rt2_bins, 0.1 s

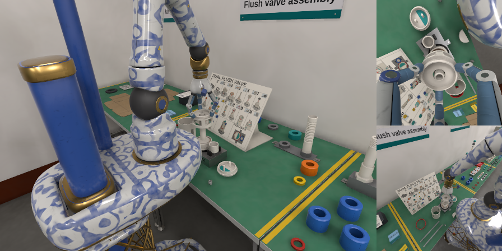R 339 106 209, -1 1 -100, -47 88 1, 69, tips 0 -43 146, 37 22 146, -37 22 146. Base. Camera -210 -574 593, 51 73 -45, 79 -60 -8

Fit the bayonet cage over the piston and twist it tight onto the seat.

0 128 128 127 128 128 128 156 128 128 128 128 128 128 128 128 128 128 128 128
